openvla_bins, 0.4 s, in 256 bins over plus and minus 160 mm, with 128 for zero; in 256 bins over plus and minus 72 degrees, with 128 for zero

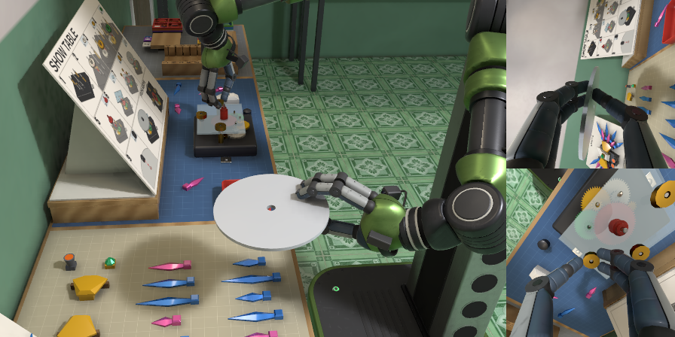R -82 -168 1225, -2 83 55, -57 44 -69, 20, tips 0 -20 145, 12 17 147, -12 17 147. L 80 39 751, -91 -36 20, -18 78 60, 0, tips 0 9 144, 12 -7 146, -12 -6 146. Base. Camera 625, 2 -83 -56

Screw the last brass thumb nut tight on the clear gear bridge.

127 128 128 130 59 82 53 128 127 128 128 130 128 128 130 128 128 128 128 128 128 128 0 128 128 128 128 128 128 128 128 128 128 128 128
